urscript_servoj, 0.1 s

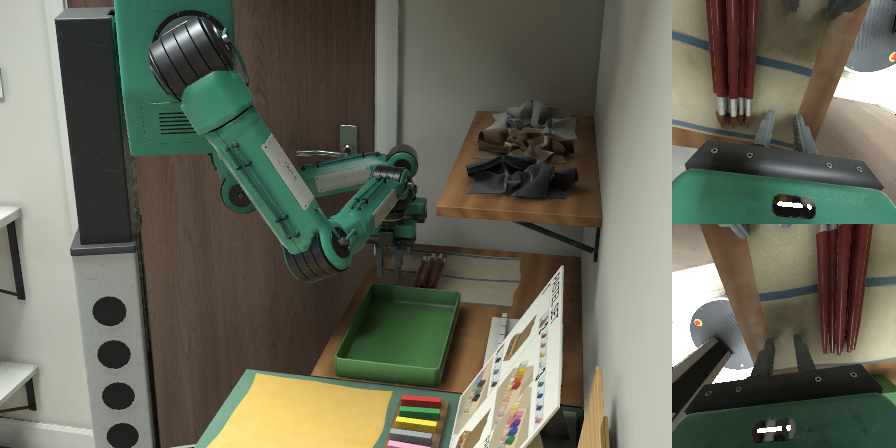R joints 29 4 -61 84 27 -95 -8, 467 56 823, 0 0 -100, 93 -37 0, 28. L joints 10 2 -12 94 4 -103 -98, 520 178 829, 0 -1 -100, -93 36 -1, 28. Torso joints 803. Base. Camera 113 -1744 1629, 12 93 -35, 99 -13 -1
servoj([0.5056, 0.0690, -1.0698, 1.4703, 0.4711, -1.6631, -0.1444]) # right
rq_move(190) # right
servoj([0.1792, 0.0310, -0.2169, 1.6380, 0.0735, -1.7982, -1.7125]) # left
rq_move(190) # left
set_torso([0.803])
set_base([0.000, 0.000, 0.0000])

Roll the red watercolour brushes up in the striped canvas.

servoj([0.5044, 0.0692, -1.0707, 1.4638, 0.4701, -1.6562, -0.1468]) # right
servoj([0.1792, 0.0305, -0.2177, 1.6325, 0.0732, -1.7928, -1.7120]) # left
